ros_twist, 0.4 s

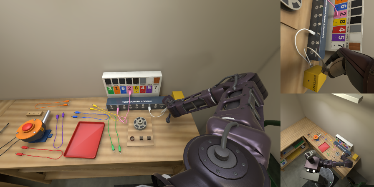R 379 -494 132, 2 -67 -74, 100 3 0, 2, tips 13 30 104, 13 50 105, 6 38 53, -8 35 48, -18 34 43. Base. Head -37 46. Camera 114 -52 725, 56 -42 -72, -60 -80 0

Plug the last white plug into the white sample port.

twist: {linear: {x: 0.078, y: 0.045, z: 0.044}, angular: {x: 0.00, y: -0.01, z: 1.01}}
gripper: {position: 0.000}
thumb: {thumb_x: 0.000, thumb_y: 0.000, thumb_z: 0.000}
index: {index_x: 0.000, index_y: 0.000, index_z: 0.000}
middle: {middle_x: 0.000, middle_y: 0.000, middle_z: 0.000}
ring: {ring_x: 0.000, ring_y: 0.000, ring_z: 0.000}
little: {little_x: 0.000, little_y: 0.000, little_z: 0.000}
cmd_vel: {linear: {x: 0.000, y: 0.000}, angular: {z: 0.000}}
head: {pan: 0.00, tilt: 0.00}
